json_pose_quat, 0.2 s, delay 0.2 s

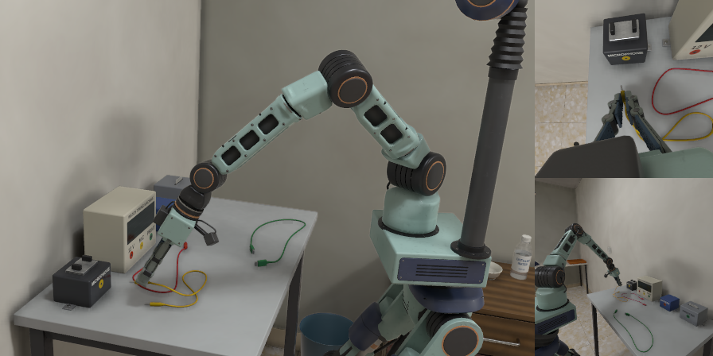R 657 146 81, 48 -1 -87, -4 -100 -1, 8. Base. Camera 451 1368 727, -4 -95 -31, -100 3 6
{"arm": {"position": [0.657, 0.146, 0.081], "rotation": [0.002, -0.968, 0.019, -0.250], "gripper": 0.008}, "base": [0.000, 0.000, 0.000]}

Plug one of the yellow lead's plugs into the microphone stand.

{"arm": {"position": [0.692, 0.134, 0.066], "rotation": [-0.029, -0.959, 0.120, -0.253], "gripper": 0.000}}
